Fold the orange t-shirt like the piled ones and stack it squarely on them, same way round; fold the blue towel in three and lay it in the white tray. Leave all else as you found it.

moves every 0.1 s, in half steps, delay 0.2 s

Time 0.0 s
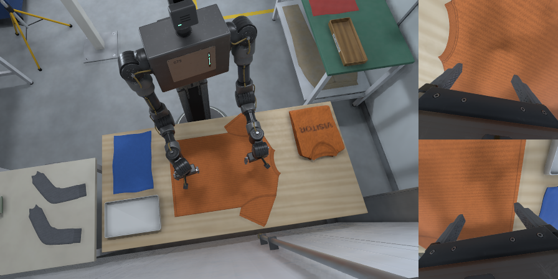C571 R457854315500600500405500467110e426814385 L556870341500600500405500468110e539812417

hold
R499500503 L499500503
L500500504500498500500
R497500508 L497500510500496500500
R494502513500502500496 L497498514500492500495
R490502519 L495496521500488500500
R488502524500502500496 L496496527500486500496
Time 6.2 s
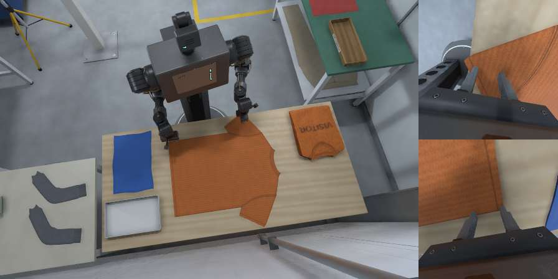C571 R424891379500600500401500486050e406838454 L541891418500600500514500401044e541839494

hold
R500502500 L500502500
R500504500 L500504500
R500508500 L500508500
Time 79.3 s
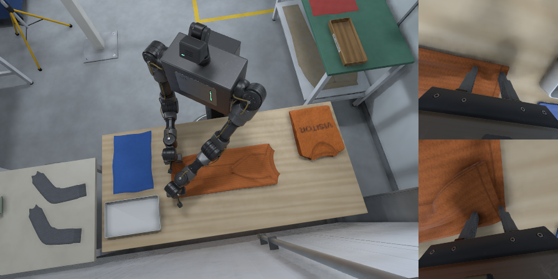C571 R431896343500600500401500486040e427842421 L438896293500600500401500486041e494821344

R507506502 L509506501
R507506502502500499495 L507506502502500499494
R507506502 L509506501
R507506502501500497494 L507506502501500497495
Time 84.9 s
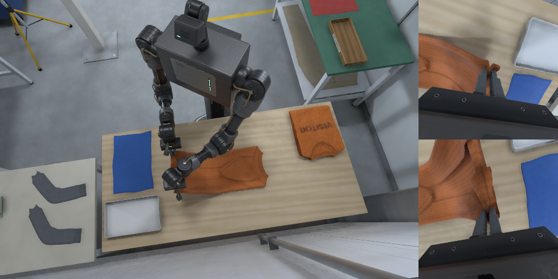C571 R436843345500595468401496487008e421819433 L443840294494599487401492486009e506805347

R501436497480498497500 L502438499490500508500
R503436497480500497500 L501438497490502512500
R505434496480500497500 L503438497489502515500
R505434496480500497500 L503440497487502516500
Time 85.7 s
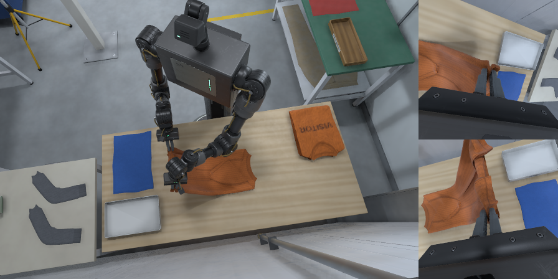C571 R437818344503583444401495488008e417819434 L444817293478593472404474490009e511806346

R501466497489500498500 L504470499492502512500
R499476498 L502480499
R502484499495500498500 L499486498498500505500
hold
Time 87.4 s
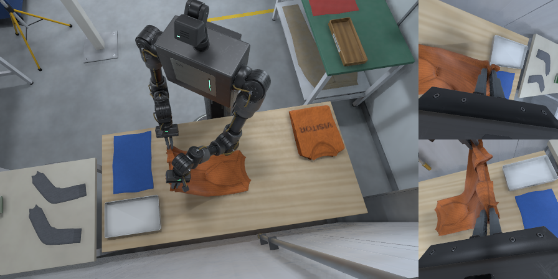C571 R439811343504578438401495488008e416818433 L446811293469589467407465492009e513808349

R525524503506500500500 L525524503504500499500
R529528502506500500500 L529528502504500499500
R533532502506500500500 L533532502506500498500
R538536505508500499500 L537538503
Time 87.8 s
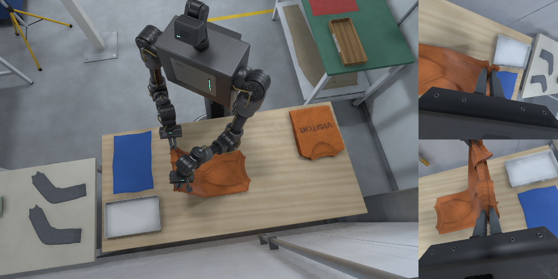C571 R444816344504581441401496488008e415818432 L451815293469590469407465491009e516810352

R541542506508500499500 L543542505505500496500
R545544506510498498500 L545544506505500496500
R547546505508498499500 L547546505505500496500
R550546507508498499500 L549548505506500498500
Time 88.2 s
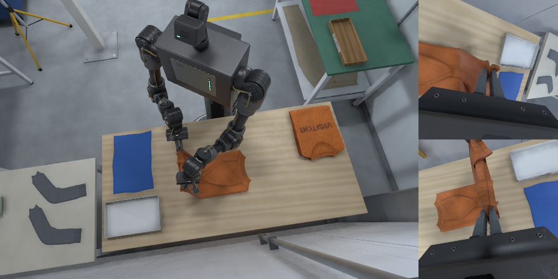C571 R451824344504584445401496488008e414818430 L459823294471592472406468491009e520813358

R548548507508500499500 L549548505507500495500
R548548507509500496500 L548548507507500495500
R550548507509498496500 L548548507507500495500
R550548509509498496500 L548548507507500495500
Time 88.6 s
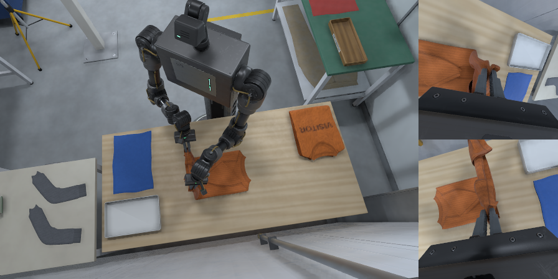C571 R461833345505587450401498487008e413817427 L468833295474594476405470489009e523816365

R550548509507498495500 L548548507506500493500
R549548509506498493500 L548550507506500493500
R548548507504498494500 L550550507506500493500
R550548507504498494500 L549548509506500493500
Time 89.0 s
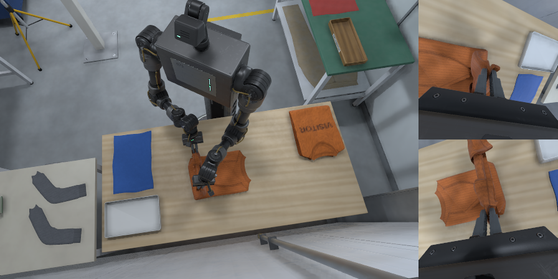C571 R471843347508589455401501486008e415817425 L478843296477595481404474488009e526817370

R548548507502498493500 L548546507506500493500
R549548509502498493500 L550550507506500493500
R548548507501498491500 L550548507506500493500
R550548507503496490500 L548548507506500493500
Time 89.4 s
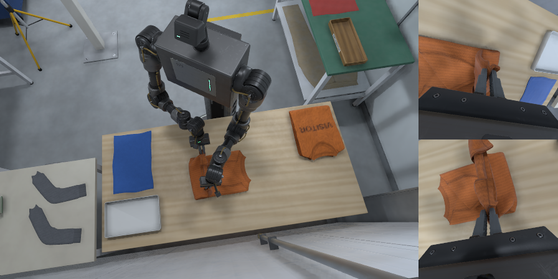C571 R480853348511589457401505485007e415816421 L488853298481597485403479487009e528818375

R548548507502496489500 L548548507504500494500
R549548509502496489500 L550550507503500492500
R549548509500498489500 L550550509505500492500
R550546509500498489500 L548548507506500493500
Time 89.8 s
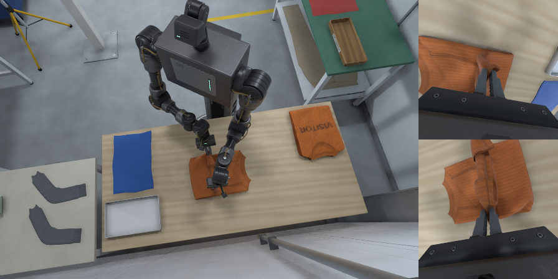C571 R490862349518589458402512483007e418816420 L497862299485598488402483487008e531819378

R548546507500496489500 L547546505506500493500
R548546507502496489500 L548546507504500494500
R549544509499496487500 L550544507504500494500
R549542509499496487500 L550542507504500494500
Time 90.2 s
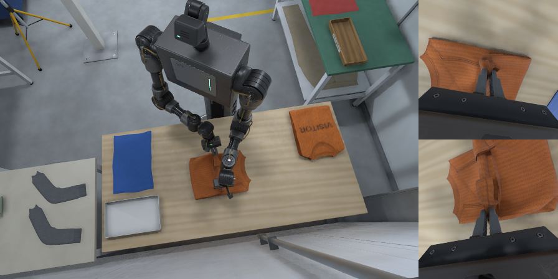C571 R499872351526588459404519481007e423816420 L506872300489599492402488487008e533819380

R543540507498498488500 L545540506504500494500
R541536506497498486500 L541536506504500494500
R534534506498498488500 L536532505505500496500
R532528505498498488500 L532528505503500497500
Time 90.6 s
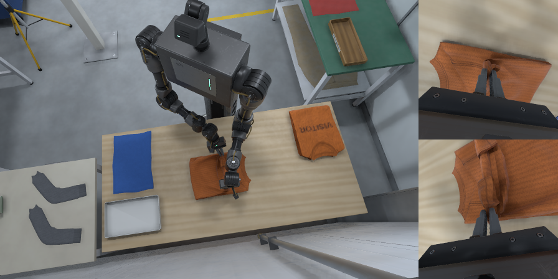C571 R509880352533585459406527479007e429816420 L516880302493600496401492486008e534819380

R527522504496498491500 L527524504503500497500
R523520504497498493500 L523520504
R519514504498498494500 L518514502501500497500
R514512503498498494500 L514512503
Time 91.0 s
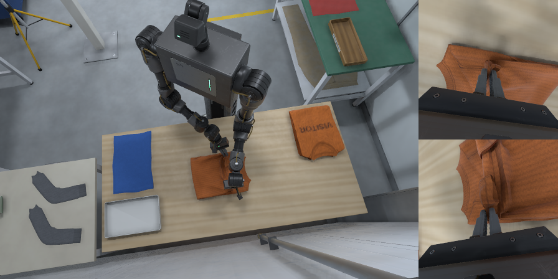C571 R514885353539581457408533478007e433816421 L521885303495600498401494486008e535819380

R510508503 L511508502501500497500
R507506502 L507506502
hold
hold
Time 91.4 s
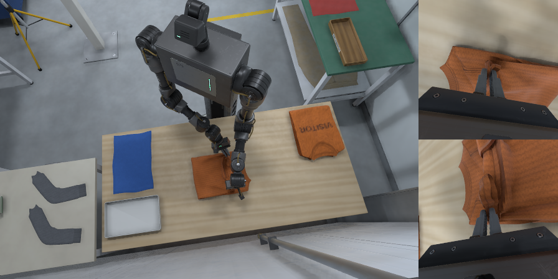C571 R517887353542580457409535476007e435816421 L524887303496600498401496486008e536819380

hold
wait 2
R500498500500500500509 L503498501500500500508
R500498500500500500516 L507498502500500500515
R500498500 L507498502
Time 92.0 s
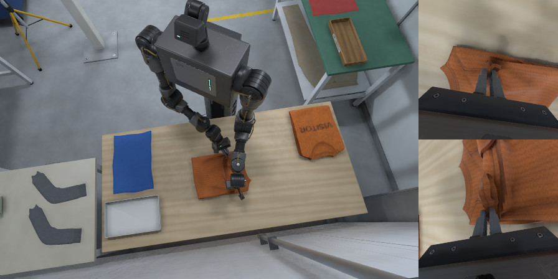C571 R517887353542580457409535476011e435816421 L524887303496600498401496486008e536819380

R498498501500500500507 L507498502500500500511
L507496502
R500498500500500500506 L507496502500500500507
R500496500 L507496502
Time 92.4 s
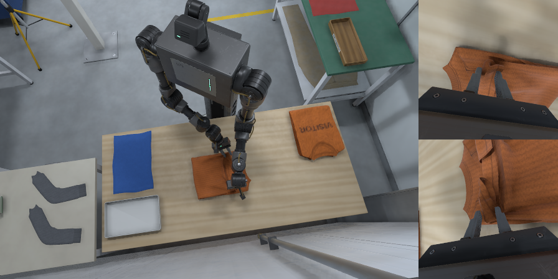C571 R517887353542580457409535476030e435816421 L525887303496600498401496486030e537819380

L507498502
R498494501 L504498500
R496490501 L502496499
R492482501501502502500 L500494500
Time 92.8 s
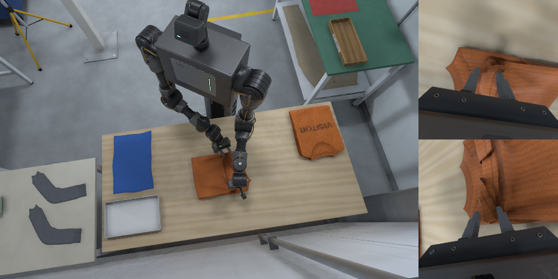C571 R517886353542580457409535476036e434816421 L527886303496600498401496486037e537819381

R485476501501502504500e482502498 L498492501502500499500
R481472501503502507500 L499488503
R472474500502502510503 L498484501
R463480499502504512500 L498484501
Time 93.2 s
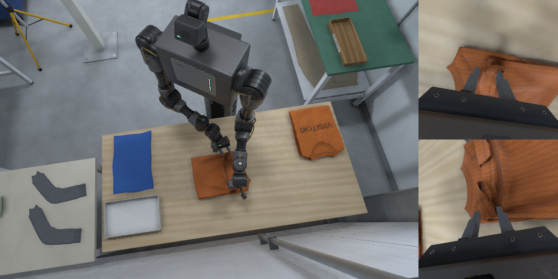C571 R514881354539581457408533478036e431817421 L527884304496600499401496486037e537820381

R452484497505504513500 L496484501
R447488495506502515500 L495486504
R442490494506502517500 L495490504500500500497
R440494493509502518500 L494492502
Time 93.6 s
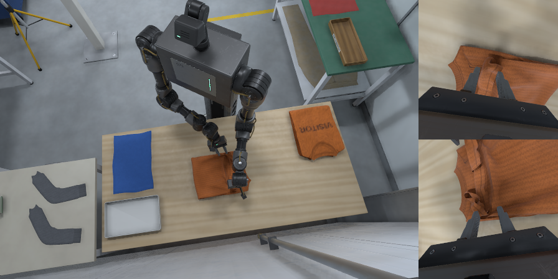C571 R505878353531586459405525481039e427817421 L526881304496600499401496486037e537820381

R440496493509502518503 L493492503
R440498495510502515500 L491492504
R440500495509502514500 L490494506500500500496
R443502496511502513500 L488494507498500501500
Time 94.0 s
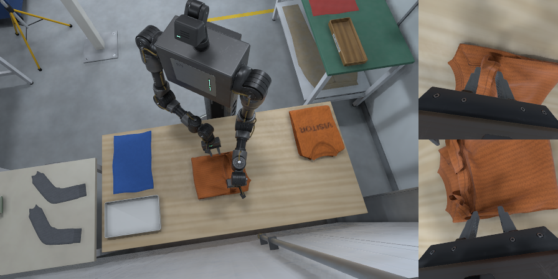C571 R493877352520591464403515483042e423817421 L525880305496600499401496486034e538820382

R442504494511502513504 L488496507
R445504496511502511500 L485496506496500501500
R444504494511502511500 L485496506497500503496
R447506495511502511500 L484496508
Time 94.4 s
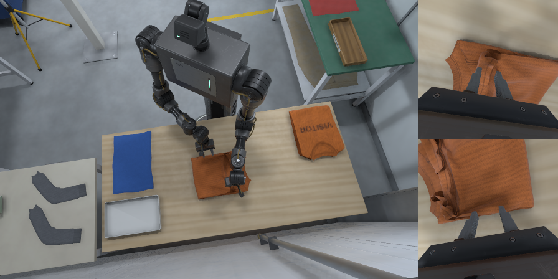C571 R482878351513595470402508485046e422817423 L522879306496600498401495486030e538820383

R451508495510500509503 L486498508499500503500
R458508497509500507500 L488498507498500501500
R467506498508500505500 L489500504
R478504498 L493500503498500501500
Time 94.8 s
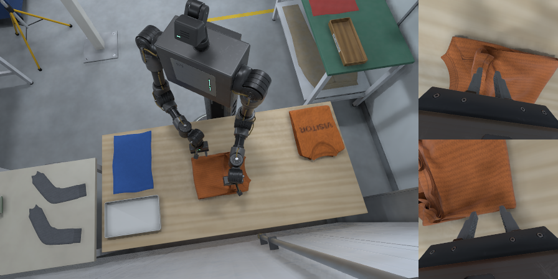C571 R472879350507597477401503486049e423817424 L519878307494600496401494486026e537820385

R487502499503500503500 L494500502
hold
hold
hold
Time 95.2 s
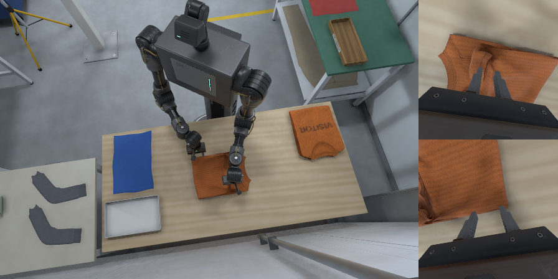C571 R469880350505598480401502486049e423817424 L518878308494600496401493486026e537820386

L500500500500502500500
L498500501500504500503
L497500503500508500500
L493500505499512498507
L492500507501516497500
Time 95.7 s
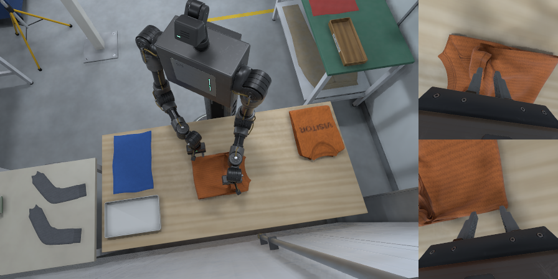C571 R469879350505598480401502486049e423817424 L518878308494600496401493489029e537820386

L493500509501522497506
L489500511501526497500
L488500513500530496508
L486500514502536495500
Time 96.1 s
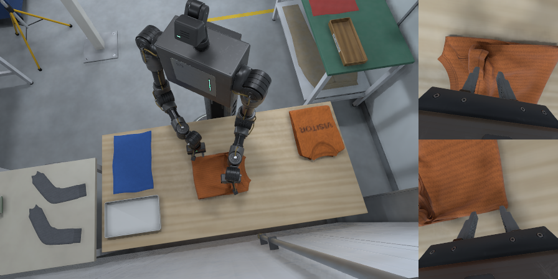C571 R469879350505598480401502486049e423817424 L516878309495600497400495503039e538820386

L487502516502538495508
L487502516501540497500
L487504516501540497508
L487502516501540497500
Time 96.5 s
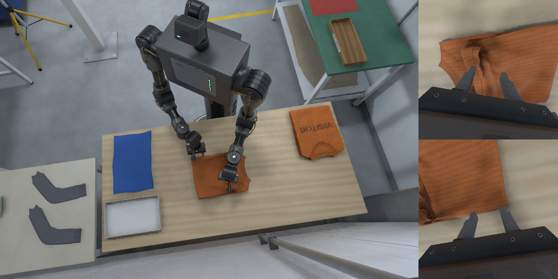C571 R469879350505598480401502486049e423817424 L513879312498600499404498528055e541820386

L487504516501538497507
L489504517501538497500
L491504516501538497505
L493502516499538498500
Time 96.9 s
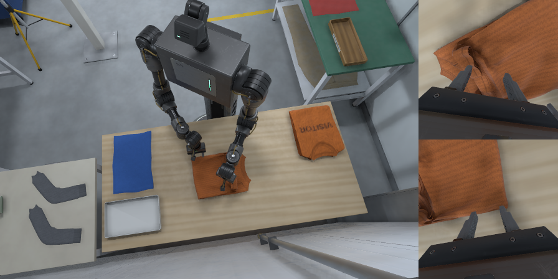C571 R469879350505598480401502486049e423817424 L511879316500600500415500552070e542820387

L494504517500538500505
L495506519500540500500
L495508519500542500506
L494508517500542500500
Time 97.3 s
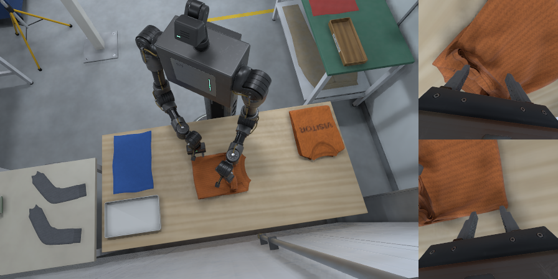C571 R469879350505598480401502486049e423817424 L510880319500600500432500573080e543820389

L494510517500540500505
L494510517500538500500
L496512517500536500505
L495512515501534502500
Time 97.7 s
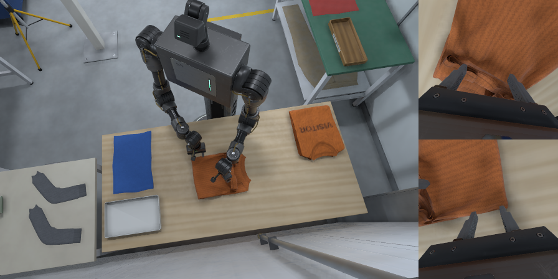C571 R469879350505598480401502486049e423817424 L508882322501600499455501589091e545820390

L496514512501530502504
L497514508500524500500
L498514505500520500500
L499516503500516500500
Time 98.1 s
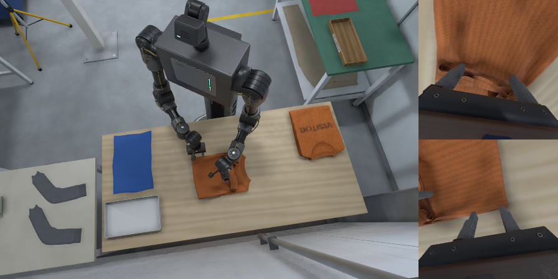C571 R469879350505598480401502486049e423817424 L508885325500600500474500597100e546819390

L500518500500512500500
L499516498500508500500
L500514500500506500500
L500512500500504500500
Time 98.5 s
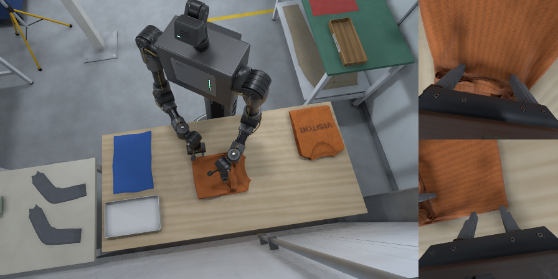C571 R469879350505598480401502486049e423817424 L508888325500600500483500599100e548819389

L500510500
L500508500500502500500
hold
L500502500
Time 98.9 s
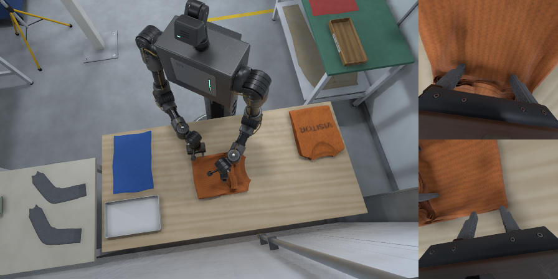C571 R469879350505598480401502486049e423817424 L507890325500600500486500599100e549819387

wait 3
L503500501
L504500500
L507500502
L511500502
